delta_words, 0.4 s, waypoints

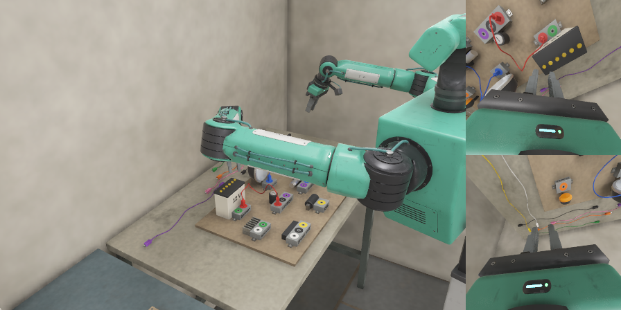R 302 636 1640, -28 93 23, -63 0 -77, 22. L -36 722 1291, 1 100 -1, -98 1 -22, 22. Base. Camera 1740, -3 46 89, 100 6 0

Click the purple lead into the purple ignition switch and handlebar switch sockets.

R right 0 L left 106 down 1 near 60 tipnear 19 cw 18 tipright 1 open 28 B500500500
